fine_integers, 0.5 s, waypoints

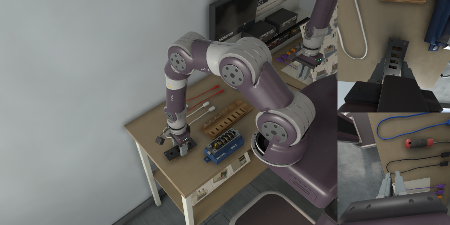R 298 -317 124, -1 0 -100, 100 0 -1, 12. L 405 271 26, 1 0 -100, -100 9 -1, 46. Base. Camera -156 618 940, 60 -34 -73, -59 -80 -11
29829,-31721,12368,-22120,-22186,33,1233,40517,27098,2607,-21186,23094,-69,4560,0,0,0

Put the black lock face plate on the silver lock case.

29797,-31741,12371,-22122,-22188,29,1233,39883,25787,9790,-21241,23045,-20,3546,-1,-1,0
